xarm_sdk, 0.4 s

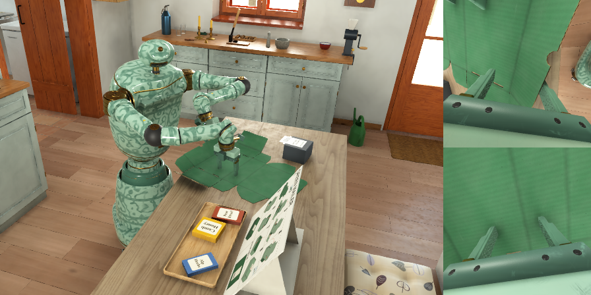R 628 -58 16, 0 14 -99, 100 0 0, 79. L 460 55 48, 40 1 -92, -92 0 -40, 82. Base. Camera 1443 -1240 893, -52 71 -47, 80 60 4
right.set_servo_cartesian([627.7, -58.3, 15.9, 179.9, -7.8, 89.9])
right.set_gripper_position(613)
left.set_servo_cartesian([460.5, 55.4, 48.4, -156.3, 0.5, -90.0])
left.set_gripper_position(633)
base.move(0.0, 0.0, 0.0)

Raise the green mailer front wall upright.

right.set_servo_cartesian([625.9, -57.9, 1.3, 180.3, -7.7, 90.2])
right.set_gripper_position(618)
left.set_servo_cartesian([514.6, 55.8, 82.9, -156.0, 0.5, -89.9])
left.set_gripper_position(625)
base.move(-0.1, 0.0, 0.0)
